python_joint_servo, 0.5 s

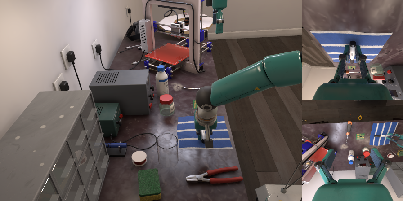R joints -2 29 66 -20 86 4, 539 -279 319, 0 0 -100, 0 100 0, 96. L joints -9 66 67 0 47 -81, 608 18 26, 0 -34 -94, 100 0 0, 16. Torso joints 507. Camera 680 738 680, 12 -82 -56, -99 -9 -9
right.servo_j([-0.038, 0.500, 1.155, -0.350, 1.505, 0.065])
right.gripper.move(0.096)
left.servo_j([-0.150, 1.147, 1.171, -0.001, 0.823, -1.422])
left.gripper.move(0.016)
torso.move(0.507)

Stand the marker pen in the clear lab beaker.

left.servo_j([-0.214, 1.064, 1.134, -0.110, 0.951, -1.341])
left.gripper.move(0.010)
